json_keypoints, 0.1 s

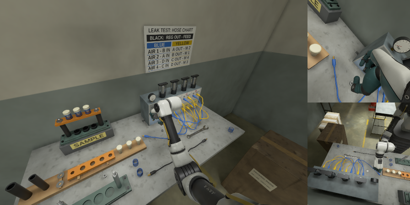R 573 -259 982, 3 -6 -100, 93 37 1, 18, tips 17 24 107, 17 70 108, 7 43 75, -10 40 66, -22 39 60. Base. Head -22 33. Camera 85 -37 1500, 76 -31 -56, -38 -93 1
{"arm": {"points": [568.7, -251.9, 1101.3, 554.7, -265.8, 981.4, 590.3, -251.7, 981.7], "thumb": [17.3, 23.6, 106.6], "index": [17.3, 70.3, 108.0], "middle": [6.6, 43.4, 74.5], "ring": [-10.2, 40.1, 65.9], "little": [-21.6, 38.8, 59.5]}, "base": [0.0, 0.0, 0.000], "head": [-0.385, 0.578]}

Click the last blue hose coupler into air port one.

{"arm": {"points": [570.7, -260.3, 1085.3, 551.7, -253.0, 965.5, 589.5, -246.7, 966.0], "thumb": [17.5, 23.1, 107.0], "middle": [6.6, 43.4, 74.6], "ring": [-10.3, 40.5, 65.7], "little": [-21.1, 39.2, 59.3]}, "base": [-0.1, -0.1, 0.000]}
